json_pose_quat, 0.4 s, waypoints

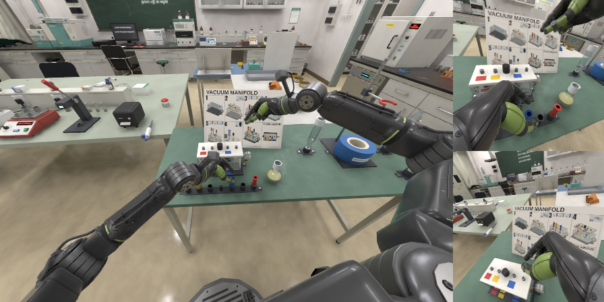R 555 -270 251, 19 68 -71, 96 -28 0, 0, tips 15 37 124, 16 56 126, 6 43 74, -10 40 66, -21 39 59. L 436 -165 102, -20 -67 -71, -96 27 2, 19, tips 15 -23 124, 15 -71 125, 6 -43 74, -10 -40 66, -22 -39 60. Base. Head -19 42. Camera 102 -30 549, 70 -24 -67, -32 -95 0
{"right": {"position": [0.555, -0.270, 0.251], "rotation": [0.231, -0.738, -0.556, -0.306], "gripper": 0.000, "thumb": [0.015, 0.037, 0.124], "index": [0.016, 0.056, 0.126], "middle": [0.006, 0.043, 0.074], "ring": [-0.010, 0.040, 0.066], "little": [-0.021, 0.039, 0.059]}, "left": {"position": [0.436, -0.165, 0.102], "rotation": [0.308, 0.562, -0.734, 0.224], "gripper": 0.019, "thumb": [0.015, -0.023, 0.124], "index": [0.015, -0.071, 0.125], "middle": [0.006, -0.043, 0.074], "ring": [-0.010, -0.040, 0.066], "little": [-0.022, -0.039, 0.060]}, "base": [0.000, 0.000, 0.000], "head": [-0.329, 0.733]}

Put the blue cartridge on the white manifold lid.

{"right": {"index": [0.016, 0.057, 0.126], "little": [-0.021, 0.039, 0.060]}, "left": {"position": [0.437, -0.165, 0.061], "rotation": [0.308, 0.556, -0.737, 0.231], "ring": [-0.010, -0.041, 0.066], "little": [-0.021, -0.039, 0.060]}}
